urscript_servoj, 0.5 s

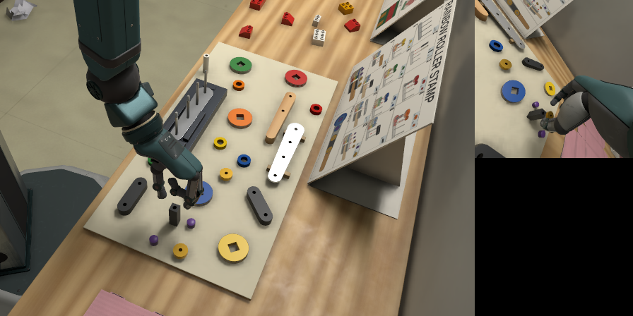R joints 51 72 112 -43 -19, 352 -359 87, -12 -16 -98, 81 -59 0, 19, tips 15 23 124, 16 71 125, 6 43 75. Torso joints 858. Base. Camera 289 -805 763, 22 59 -78, 97 -24 10
servoj([0.8945, 1.2568, 1.9562, -0.7432, -0.3316])
rq_move(203)
set_thumb([0.015, 0.023, 0.124])
set_index([0.016, 0.071, 0.125])
set_middle([0.006, 0.043, 0.075])
set_torso([0.858])
set_base([0.000, 0.000, 0.0000])

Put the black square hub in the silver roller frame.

servoj([0.8987, 1.3431, 1.8808, -0.7546, -0.3351])
rq_move(219)
set_thumb([0.015, 0.027, 0.124])
set_index([0.016, 0.068, 0.125])
set_base([0.000, 0.000, 0.0002])
